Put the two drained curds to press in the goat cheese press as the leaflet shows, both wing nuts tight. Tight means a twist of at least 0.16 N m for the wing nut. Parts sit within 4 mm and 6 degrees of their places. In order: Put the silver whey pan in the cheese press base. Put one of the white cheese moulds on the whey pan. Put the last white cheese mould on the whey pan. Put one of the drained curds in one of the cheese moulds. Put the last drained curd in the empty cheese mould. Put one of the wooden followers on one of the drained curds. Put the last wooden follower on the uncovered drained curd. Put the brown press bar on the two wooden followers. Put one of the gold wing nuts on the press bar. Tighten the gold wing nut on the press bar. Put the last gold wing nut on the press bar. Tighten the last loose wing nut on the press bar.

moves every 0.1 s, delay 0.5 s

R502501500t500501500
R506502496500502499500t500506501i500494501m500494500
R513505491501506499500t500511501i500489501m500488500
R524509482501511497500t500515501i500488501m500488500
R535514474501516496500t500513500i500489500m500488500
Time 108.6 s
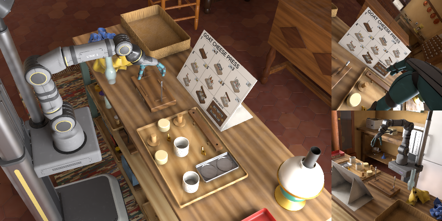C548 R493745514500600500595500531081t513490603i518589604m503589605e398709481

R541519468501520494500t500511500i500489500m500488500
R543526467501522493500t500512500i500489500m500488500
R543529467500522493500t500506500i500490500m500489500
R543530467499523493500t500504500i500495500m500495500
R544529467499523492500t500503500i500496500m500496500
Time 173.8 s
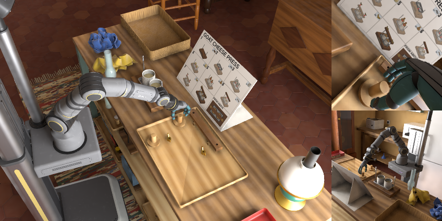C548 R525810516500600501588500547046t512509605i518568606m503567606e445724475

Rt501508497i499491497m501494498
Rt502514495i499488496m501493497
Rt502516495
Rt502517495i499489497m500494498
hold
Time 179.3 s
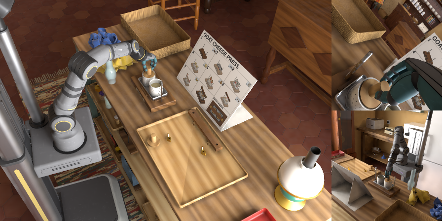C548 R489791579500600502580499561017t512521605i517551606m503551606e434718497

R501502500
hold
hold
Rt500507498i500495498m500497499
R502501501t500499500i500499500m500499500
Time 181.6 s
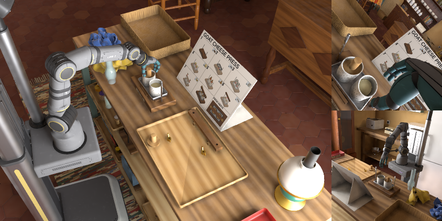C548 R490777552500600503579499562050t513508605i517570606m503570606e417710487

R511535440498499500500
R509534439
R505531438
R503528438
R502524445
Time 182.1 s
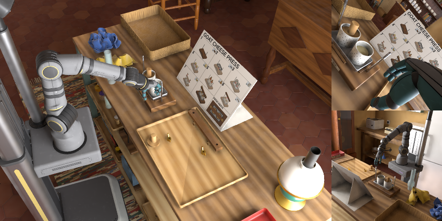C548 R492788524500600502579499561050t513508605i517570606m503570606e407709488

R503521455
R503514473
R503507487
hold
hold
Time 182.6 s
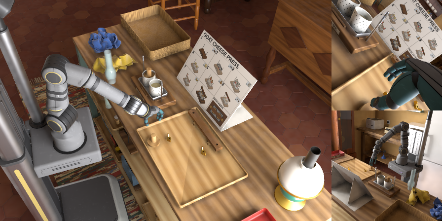C548 R494801497500600501578499562050t513508605i517570606m503570606e414710482

hold
R502510500t500505500i500495500m500494500
R502517500499501500500t500511500i500490500m500488500
R502519499t500511500i500489500m500487500
R501514500t500511500i500487500m500487500
R501508500t500511500m500493500
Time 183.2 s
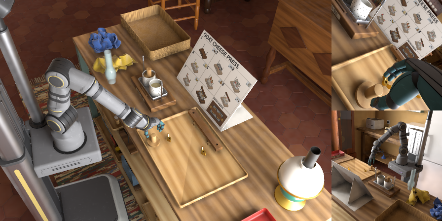C548 R495805487500600501578500562050t513508605i517570606m503570606e418711479

Rt500507499i500493499m500494499
Rt500500499i500497499m500498499
Rt500505498i500494498m501496498
Rt501513496i500491497m501495498
Rt502517495i500490497m500494498
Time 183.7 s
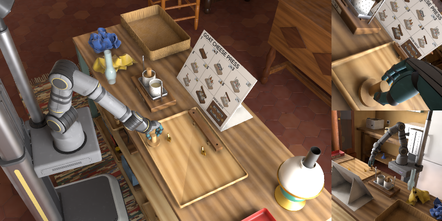C548 R495811487500600500579500562023t513520605i517557606m503555606e421712477

hold
R502500500t501511497i499494498m500496498
R501492500
R501483502
R498469510
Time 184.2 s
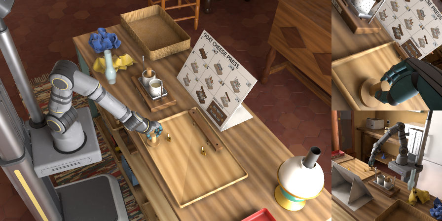C548 R495811487500600500579500561018t513522604i518553605m504553605e422712477

R494461520
R491458534
R489462545i500492498e455497527
R491468553t501513497i500491498m500495499e460500525
R493473557t501515496i500490497m500494498
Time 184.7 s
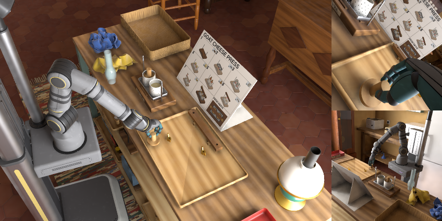C548 R495807488500600500579500562017t513523604i518553605m503553605e420711478

R494477560500501501500i499490497
R495479561m501494498
R496483561
R498487561
R504495563
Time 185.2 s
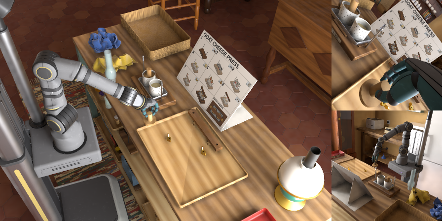C548 R491790505501600499579500561017t513523604i518553605m503553605e405709487

R511503563
R515506556
R516505548
R516505541502500500500
R516508538t502516495
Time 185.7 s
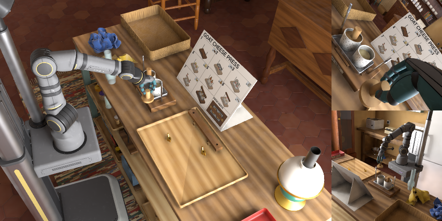C548 R488782531500600499579501561017t513523604i518552605m503553605e401710491

R518512535
R516512527500501499500
R511509516
R506504506
Rt502513497i499492497m500495498
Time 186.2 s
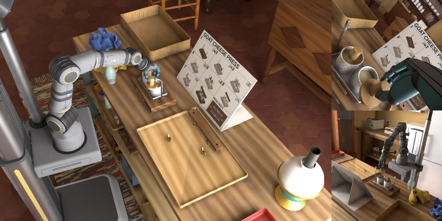C548 R493783552499600499579501561017t513523604i518552605m504553606e421711484

Rt501510497i499493497m500496498
hold
Rt501511497i500493498
hold
R501503501
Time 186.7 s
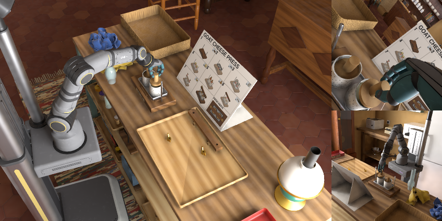C548 R497786561500600499580500560017t513523604i518553605m504553606e432716487

R501505502
R501507502
R501508501
R501508501
R501508501
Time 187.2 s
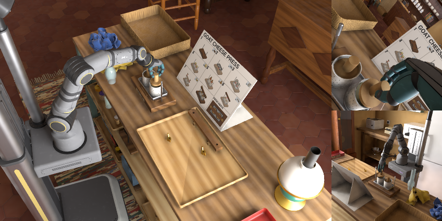C548 R497786560500600499580500560017t513523604i518553605m503553605e432715487

R502508501
R502508500
R502508500
R502508501
R501508501
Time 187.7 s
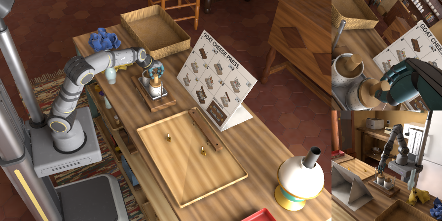C548 R497788561500600499580500560017t513523604i518553605m503553605e433716487

R501507501
R502507500
R502507500
hold
R501504501
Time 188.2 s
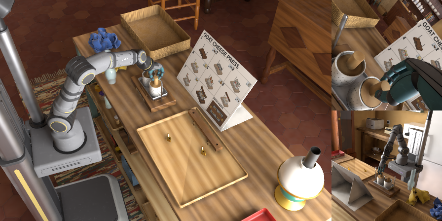C548 R497791561500600499580500560017t513523604i518553605m503553605e434716488

hold
hold
Rt501512497
Rt501510498i500494498m500497499
R502501501t500503500i500498500m500499500
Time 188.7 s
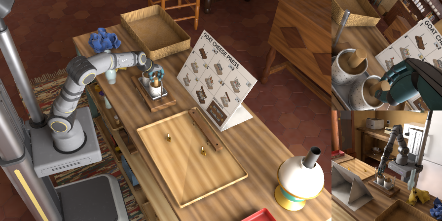C548 R497794561500600500580500560017t513523604i518553605m503553605e434717488

Rt500499500i500501500m500501500
Rt500499500i500502500
Rt500498500i500502500m500502500
Rt500498500i500503500m500503500
R501499500t500495500i500507500m500508500
R501492500t500490500i500512500m500512500
R503483499t500485500i500516500m500515500
R509475492t500486500i500515500m500515500
R516472482501501500500t500492500
R522471469502502499500e481491481
R525474460502503498500t500499500e479491480
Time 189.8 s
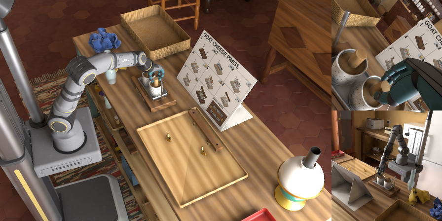C548 R497793561500600500580500560026t513519605i518557605m503557605e434717488

R531487454502504498500
R538502453502505498500
R543515455502505498500
R545522456502505497500
R545526458502505497500
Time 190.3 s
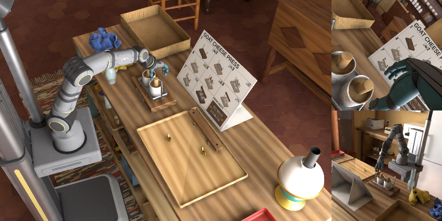C548 R501783555501600501581499559059t513504605i518575605m503575605e431715484

R545529459502504497500
R545531460502504497500
R545533461501504497500
R545534463502505497500
R545535464502505497500
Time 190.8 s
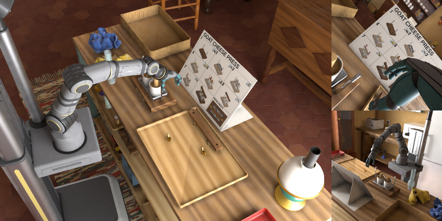C548 R516783535504600503584495554060t513503605i518576605m503576605e434716476

R544536465501504497500
R543536466501503497500
R537532471
R531527477
R520517486
